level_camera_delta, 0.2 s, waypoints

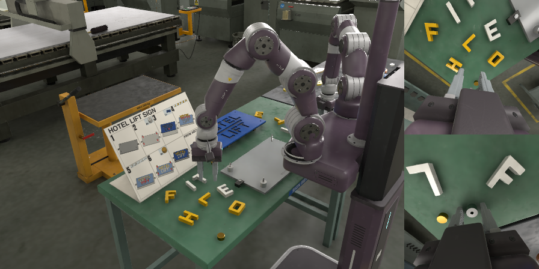R 570 852 1598, 0 100 1, -53 -1 85, 41. L -10 719 986, 0 100 0, 100 0 -9, 36. Base. Camera 871, -2 49 87, 100 4 0

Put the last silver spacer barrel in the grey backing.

R500500500500500500460 L500500500 B500499500
